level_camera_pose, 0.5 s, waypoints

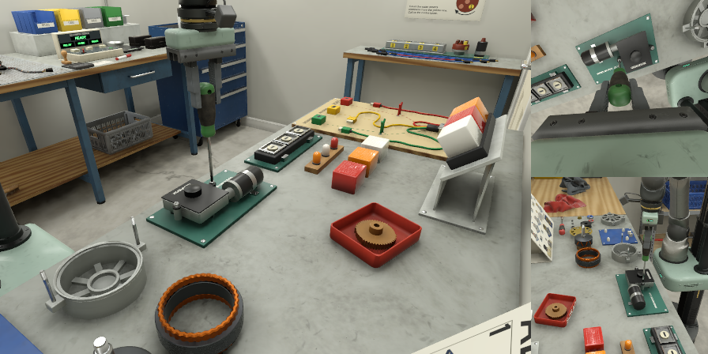R -109 187 636, 0 100 0, -75 0 -66, 31. Base. Camera 415, 0 48 88, 100 0 0
R473547409500600500425500434031 B500500500

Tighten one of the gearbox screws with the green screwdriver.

R472548409500600500401500511022
